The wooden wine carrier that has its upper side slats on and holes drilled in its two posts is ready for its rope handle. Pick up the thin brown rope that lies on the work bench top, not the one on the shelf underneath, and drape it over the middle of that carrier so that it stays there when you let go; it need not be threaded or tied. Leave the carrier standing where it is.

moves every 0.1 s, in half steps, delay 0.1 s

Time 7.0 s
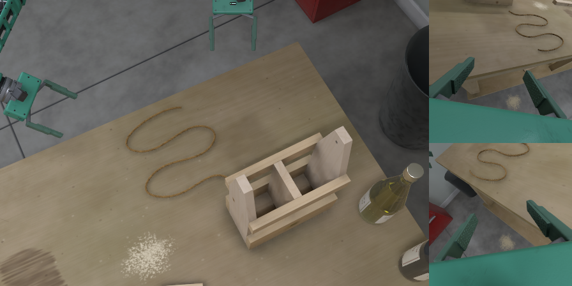C568 R393784384579559484476506403104e359745488 L502784434499556417400500502104e418746527

hold
B500500497
B500500488
B500500476
B500500464
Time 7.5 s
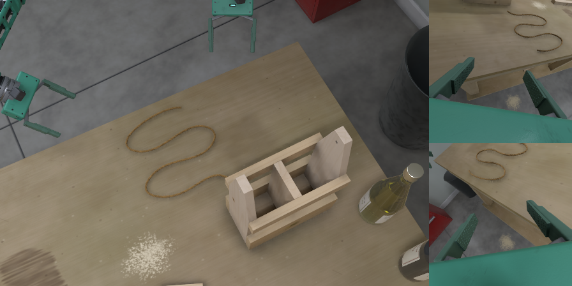C568 R391784385579559482474506404104e359745489 L501784432497556417400500504104e418746527

B500500454
B500500444
B500500437
B499500430
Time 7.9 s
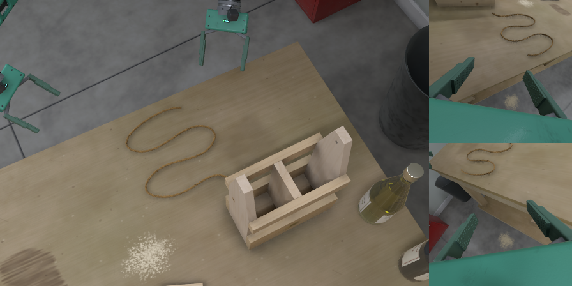C568 R374784389575559468457506410104e361745497 L491784416482556419402500522104e426746523

B499500426
B500500424
B500500422
B500500423
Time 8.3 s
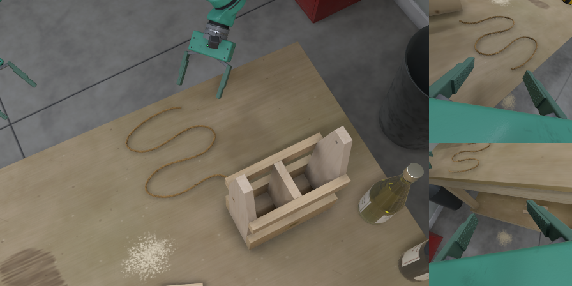C568 R356784397567559454440506420104e364745504 L477784400466556424409500541104e433746519

B500500426
B500500432
B500500439
B500499446
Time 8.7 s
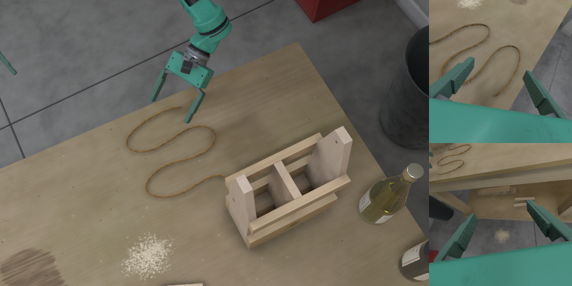C568 R337784410554558440423506437104e372745514 L455784385449556434421500561104e443746510

B500499456
B499500466
B499500478
B500500490
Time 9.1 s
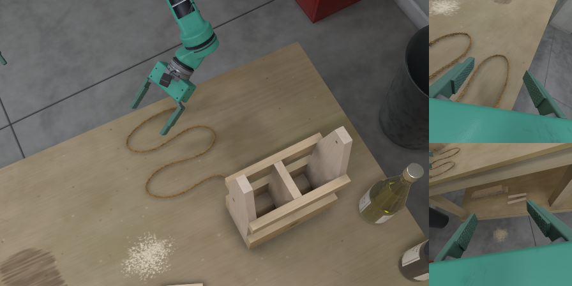C568 R330784418548558434417506445104e375745517 L445784380443556440428500569104e445746506

hold
hold
hold
hold
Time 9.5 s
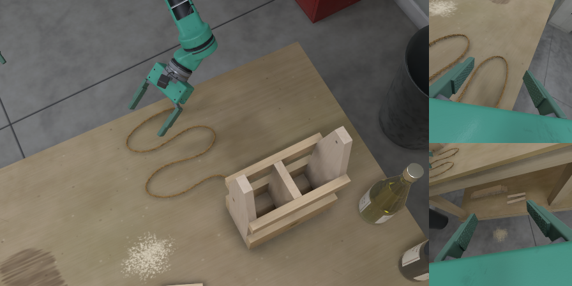C568 R330784418547559434416506445104e375745517 L444784380442556440428500570104e445746506

hold
L500504480500496500460
L502508456502492500460
L502512430502486498460
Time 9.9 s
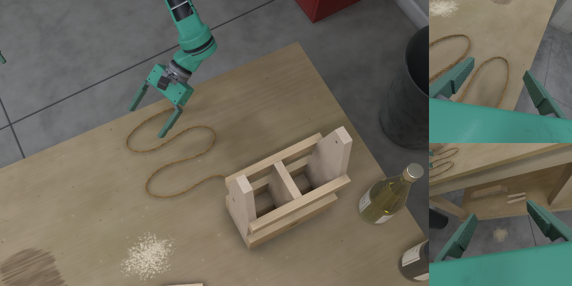C568 R330784418547559434416506445104e375745517 L444785378443556439427500568104e446747505

L504514413502482498500
L504518409502480498500
L504518407504480498460
L504516415502482498460
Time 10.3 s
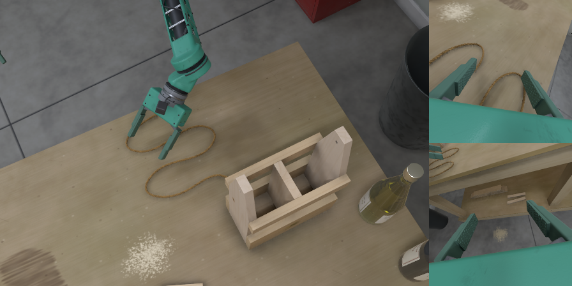C568 R330784418547559434416506446104e376745517 L445789358452558434419499558086e455753493

L503514425502484498460
L503512444502486498460
L502508458502490498468
L502506474
